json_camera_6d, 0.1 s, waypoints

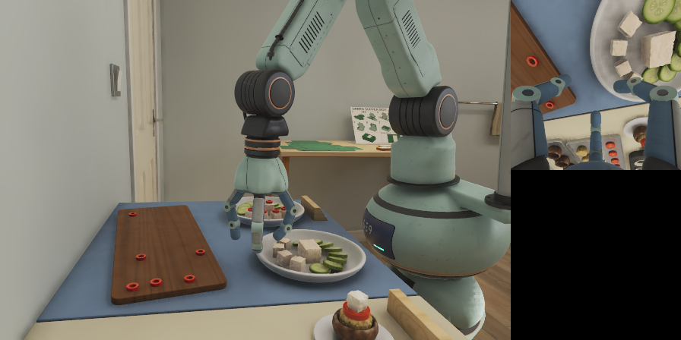R 6 122 620, -3 98 20, 83 14 -54, 66, tips 0 -49 147, 32 18 139, -33 19 140. Base. Camera 309, 3 -98 -20
{"arm": {"position": [0.006, 0.122, 0.620], "rotation": [0.558, -0.148, 0.817, 0.829, 0.139, -0.541], "gripper": 0.066, "thumb": [0.000, -0.049, 0.147], "index": [0.032, 0.018, 0.139], "middle": [-0.033, 0.019, 0.140]}, "base": [0.000, 0.000, 0.000]}

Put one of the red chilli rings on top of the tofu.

{"arm": {"position": [-0.013, 0.125, 0.611], "rotation": [0.619, -0.138, 0.773, 0.785, 0.149, -0.601], "gripper": 0.040, "thumb": [0.000, -0.034, 0.135], "index": [0.019, 0.012, 0.132], "middle": [-0.020, 0.012, 0.132]}, "base": [0.001, 0.001, 0.000]}
